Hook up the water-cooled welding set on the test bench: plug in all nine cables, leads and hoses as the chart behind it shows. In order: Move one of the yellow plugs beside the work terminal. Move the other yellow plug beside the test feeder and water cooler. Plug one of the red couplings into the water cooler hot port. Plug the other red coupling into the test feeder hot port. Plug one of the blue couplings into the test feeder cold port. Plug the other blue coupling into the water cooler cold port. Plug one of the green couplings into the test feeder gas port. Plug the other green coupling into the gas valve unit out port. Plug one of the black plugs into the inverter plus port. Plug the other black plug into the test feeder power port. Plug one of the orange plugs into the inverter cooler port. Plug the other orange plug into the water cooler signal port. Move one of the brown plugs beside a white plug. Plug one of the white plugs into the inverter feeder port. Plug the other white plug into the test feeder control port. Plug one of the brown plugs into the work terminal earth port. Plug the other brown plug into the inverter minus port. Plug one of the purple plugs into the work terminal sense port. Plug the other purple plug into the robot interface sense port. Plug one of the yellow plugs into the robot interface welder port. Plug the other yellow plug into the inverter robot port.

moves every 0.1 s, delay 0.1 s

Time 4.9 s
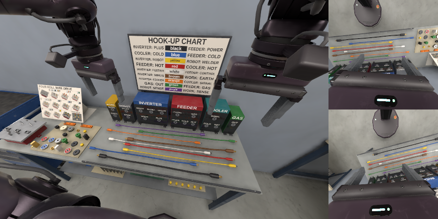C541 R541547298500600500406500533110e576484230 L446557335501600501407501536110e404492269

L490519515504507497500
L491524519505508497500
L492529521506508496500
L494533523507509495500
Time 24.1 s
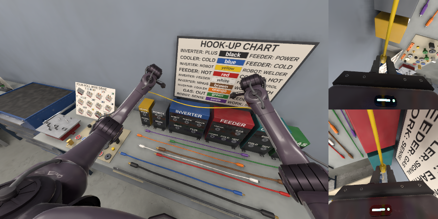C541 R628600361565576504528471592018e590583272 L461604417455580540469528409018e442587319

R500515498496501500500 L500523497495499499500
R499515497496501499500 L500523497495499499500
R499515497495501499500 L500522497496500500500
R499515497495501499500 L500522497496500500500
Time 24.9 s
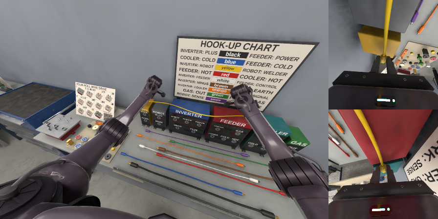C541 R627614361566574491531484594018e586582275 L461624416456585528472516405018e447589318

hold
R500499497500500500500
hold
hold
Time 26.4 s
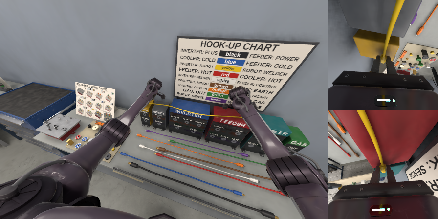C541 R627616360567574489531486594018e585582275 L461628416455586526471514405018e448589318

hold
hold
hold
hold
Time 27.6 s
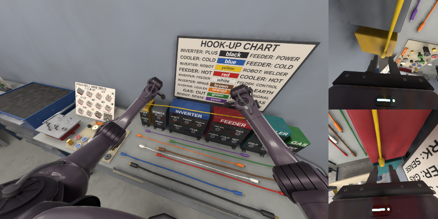C541 R626610359569573498525479594031e590586270 L461621413453582533466518407031e442592316

R488491469503486498500 L495480465506512506500
R486499464501485499500 L494485462504513506500
R486503463500484499500 L494487461504513506500
R485504463500484499500 L494488462505513505500e470512476
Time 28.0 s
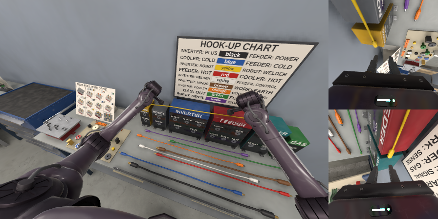C541 R621604348569570519503471596031e600596253 L459612399454574550448523418031e425600309

R484505463500484499500 L495490462505513505500
R483505462498485498500e497521459 L496493459502513504500
R480506461495488498500e496516465 L497498456498513503500
R479506464492491498500 L497502458496511502500
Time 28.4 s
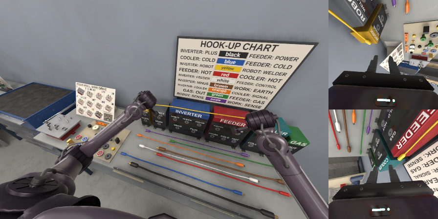C541 R613606332564568535479472594031e601606233 L457607382461567563431524432031e411604297

R482506470492493498500 L498504465496509501500
R488505480495495499500 L499504477497506500500
R495503491 L499502490
hold
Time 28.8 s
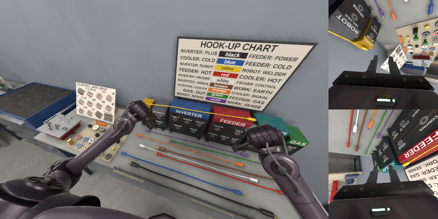C541 R606608320561570536467481592031e601609223 L456609367469569565421520442031e406609286

hold
R500500499499500500500
hold
hold
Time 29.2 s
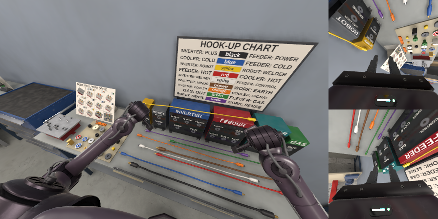C541 R605609319561570536467482593031e601609222 L456609367469570565421519442031e405609285

B500497499
B499488496
R501500499 B498475492
B496462489
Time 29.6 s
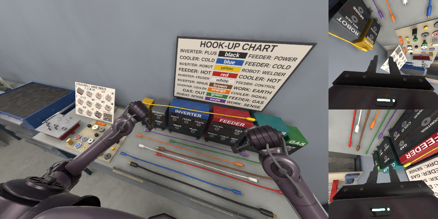C541 R606608319562570535466483593031e605609221 L457609366470570565421520442031e410609284

B495453486
B495447484
B495446483
B494448484
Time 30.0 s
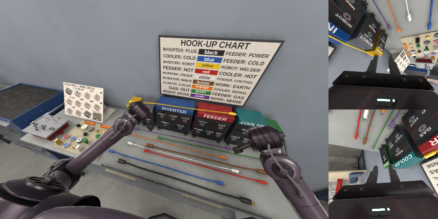C541 R606609318561571536467482593031e601609222 L457608366469570565421519442031e406609285

B495453486
B496462488
B497473491
B499486495
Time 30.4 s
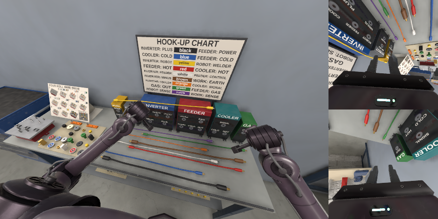C541 R605609319561571536467482593031e599609224 L456608367469570565421519442031e404609286

hold
hold
hold
hold
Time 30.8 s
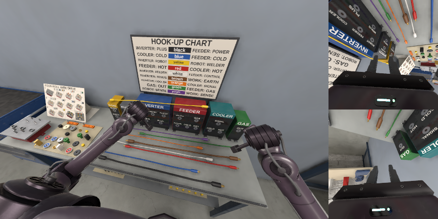C541 R605609319561571536466482593031e600609224 L455609367469570565421519441031e405609285

hold
hold
hold
hold
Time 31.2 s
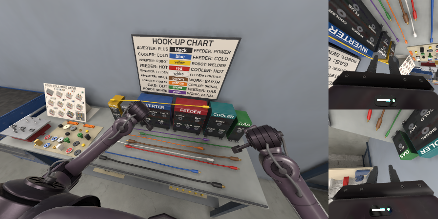C541 R605609319561571536467482593031e600609223 L456609367469570565421519442031e405609285

hold
hold
R499513499499503500500 L494513495499496500500
R498528499498507501500 L489528492497492501500
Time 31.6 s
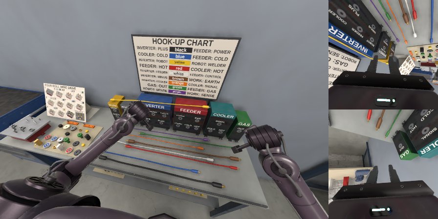C541 R605609319561571536467482593031e601609223 L456609367469570565421519442031e406609285

R498538499498509501500 L485538491495489501500
R496544499497510501500 L483545489494487501500
R496548499496511501500 L482548488494487501500
R496547500497511501500 L481548488495487501500
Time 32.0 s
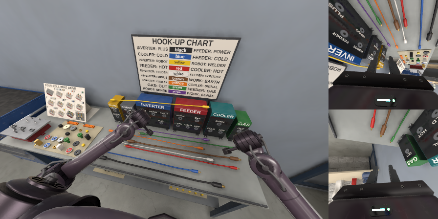C541 R604625319564573524479486597031e603607224 L450625363459573554431514429031e401607283

R495547499497511502500 L482547487495487501500
R495547499497511502500 L483546487494486501500
R494547499497511501500 L485547489494486501500
R494546500496511501500 L487546491496487501500
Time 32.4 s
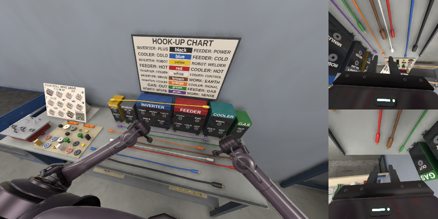C541 R602650319566575507499491600031e598609232 L441650358446577535450505413031e402609280

R494541500496509501500 L492541494498489501500
R494532500497507501500 L496532498499491501500
R496517499499504501500 L499517499499494501500
R499504498
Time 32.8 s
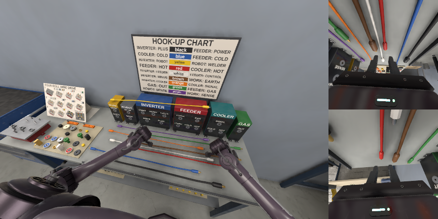C541 R600665320566575494512497599031e593612237 L438665356440577524464501407031e406611281

R500500498500500500500
R500499498
R500499499500500500493 L499501499500499500491
L492510500501494502500
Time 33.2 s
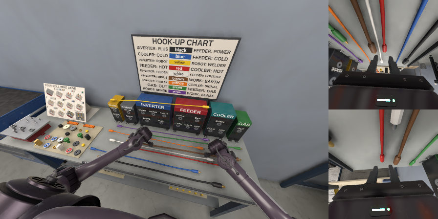C541 R599667320565575494513497599031e592612238 L438667356440576523466501406031e406612281

R502501499500501500500 L486519501501489503500
R510510497498505500500 L487523501500491502500
R517519496497509499500 L492522500
R515522496498506499500 L496513498
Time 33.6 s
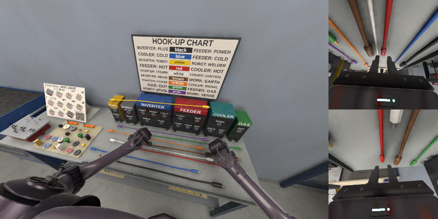C541 R602669319565575490517498599024e591613238 L433674357435574515477500403022e410613283

R509520496
R503516497 L500501497
R500510498 L500503497
R500504499 L500503498
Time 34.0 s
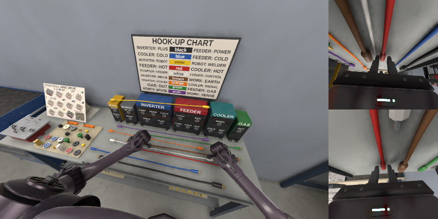C541 R606678318565574485522500598024e588614240 L432678356435574515477500403022e410614282

hold
hold
R500499499500500500476 L500499499501500500478
L500499499
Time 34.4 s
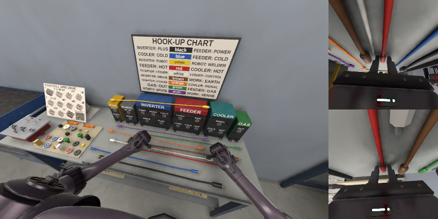C541 R606679318565574485522500598024e588614240 L432679356435574515477500403022e410614282

L500499499500500500500
hold
hold
hold
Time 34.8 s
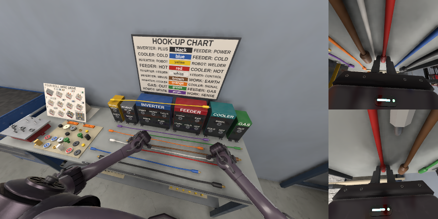C541 R606679318565574485522500598016e588614240 L432679356435574515477500403016e410614282

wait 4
R501500499 L501499499
R501500500
hold
hold
hold
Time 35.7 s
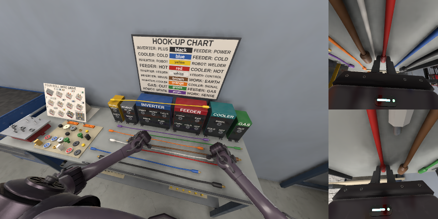C541 R606679318565574485522500598016e588614241 L432679356435574515477500403016e410614282

R497485498502497501500 L503484498502504500500
R494468497503493501500 L506468497503508500500
R491456496504490501500 L508456494504511499500
R488450495505488502500 L509450493505512499500
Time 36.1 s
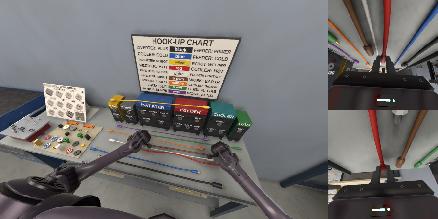C541 R604670318565575492515497599016e591613236 L434670355437574523469503405016e406611281

R488447496505487502500 L509448493505513500500
R490449498504487501500 L512449495505513500500
R493455501502487500500 L520454498503514499500e492492500
R495462504500487500500 L530461501502516498500e502501502
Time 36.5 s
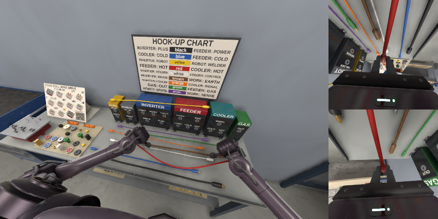C541 R600647318563577511494490599016e599610229 L439647354445572541450511414016e395603281

R498466506499487499500 L539466503501517497500
R500470507499486499500 L544469505500518497500
R500471508499486499500 L546471505499518497500
R500472508498487499500e491507501 L547471504499518497500
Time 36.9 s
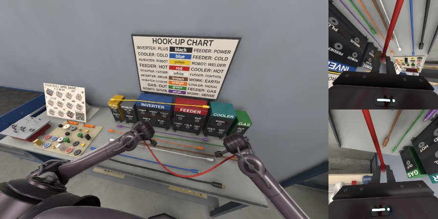C541 R599633321560576523473492596016e600609226 L457633355461574555429514431016e398605283

R500474508498487498500e490507502 L547471504500518497500
R499477509499486498500 L547472504500518496500
R499481510499486498500 L548476503499518496500
R499486512498486499500 L548481503499518497500
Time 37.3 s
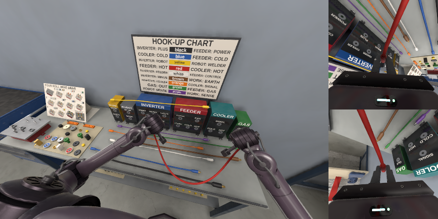C541 R598622325556575534453495588016e596612226 L478620357481576562414517453016e411612287

R500493514499486499500 L549489504499518498500
R500499515500486499500 L551498504498517499500
R499504516500486499500 L551508503498516501500
R499509517501487500500 L551516502498515502500
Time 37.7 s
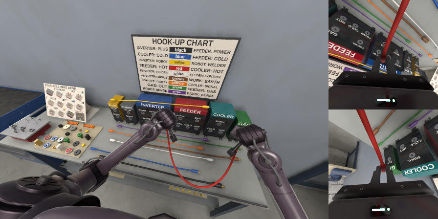C541 R598620333548575546433498574016e588618227 L504618359500578562403517480016e431617291

R499515518501487500500 L549522503497514502500
R498519519501487500500 L548524503497514501500
R498522520501487500500 L547525502497514501500
R499523520501488500500 L547525502497513502500
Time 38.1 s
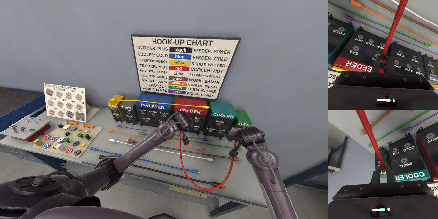C541 R598628341539575554421497561016e582621227 L523627361509581558401513498016e441618292

R499524519501488500500 L547525502497513502500
R499525518500487500500 L546526502498513501500
R499529518500487500500 L541531504500511502500
R499535517501488499500 L533537507503508503500
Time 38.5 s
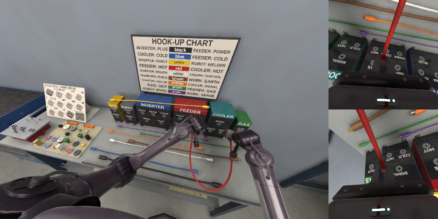C541 R598642351526575561409497541016e575623230 L547641362518583553402509519016e457615294

R499541515500488499500 L523543509507504502500
R500544512500489499500 L513546510509500502500
R500540510500491498500 L506542511509499502500
R500533507500493498500 L504533509508499502500
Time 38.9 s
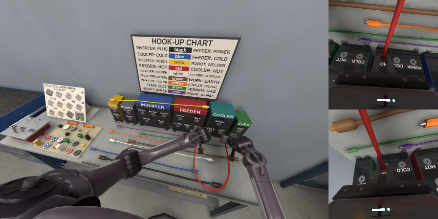C541 R598659356517574565404498527016e576622231 L555659366516578560403502523016e461611298

R500517503 L501518505505499501500
R499504499500499500500 L497505501
hold
hold
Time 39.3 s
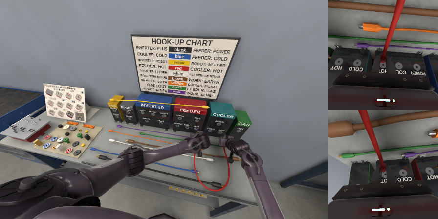C541 R599666358515574566402500522016e577622233 L556665368515574565403500523016e464609299

hold
hold
R499499500 L499500500
R498499501 L498500500
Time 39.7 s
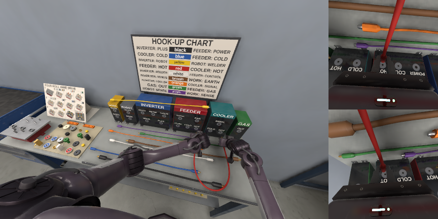C541 R599666358515574565403500522016e577621233 L556666368515574565403500522016e464609299

hold
R498498499
hold
hold
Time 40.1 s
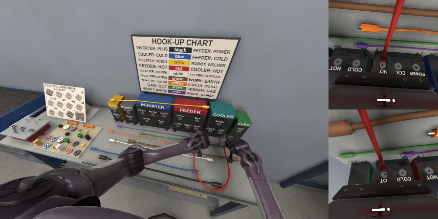C541 R599665358515574565403500522016e577621233 L556666368515574565403500522016e464609299

hold
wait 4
R500498509 L500497508
R500497518 L501495516
R501497518 L502496517
